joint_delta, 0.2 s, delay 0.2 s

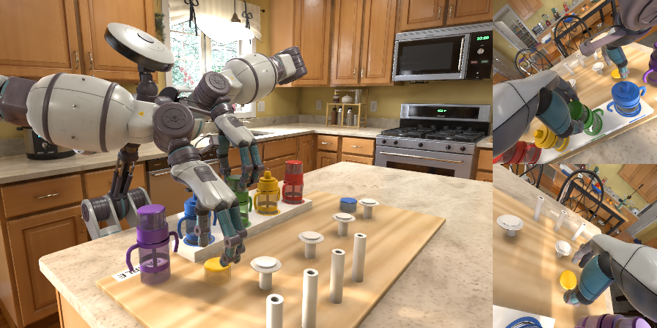R joints 141 55 -116 111 63 -64 73, 776 -264 83, 0 -1 -100, 99 -16 0, 71, tips 21 12 153, 34 103 155, 9 104 154. L joints 145 25 -105 118 70 -77 98, 652 -75 160, 1 -2 -100, -100 0 -1, 42, tips 22 -26 153, 34 -89 154, 9 -89 153. Torso joints 405. Base. Camera 1218 -667 373, -65 73 -21, 74 67 0

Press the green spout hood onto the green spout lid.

R496498501495502504498501t500500500i500500500 L492499494500494502502485t503469492i498516497m499515496 T499 B500500500
